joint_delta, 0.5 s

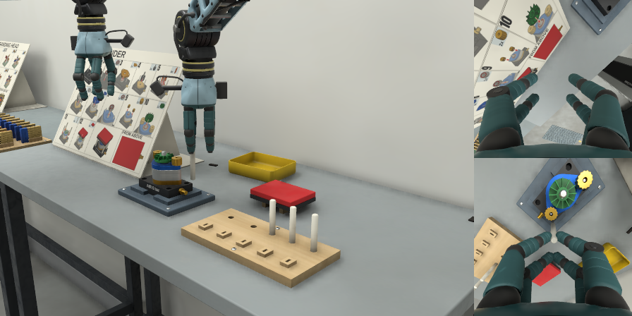R joints 80 32 -114 100 -105 62 -153, 417 -111 994, 0 0 -100, 69 72 0, 4, tips 18 -9 131, 19 12 131, -19 6 130, -19 -5 130. L joints 80 57 -104 122 -107 74 -74, 374 190 1069, 0 0 -100, -79 -61 0, 44, tips 19 30 131, 19 -30 131, -19 -31 131, -19 30 131. Torso joints 929. Base. Camera -198 -835 1258, 67 68 -29, 71 -70 -1

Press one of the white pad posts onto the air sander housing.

R496494495513481499526496t500510496i500485494m500489494r500511494 L500500500500500500500499t500499500i500500500m500500500r500500500 B500500500
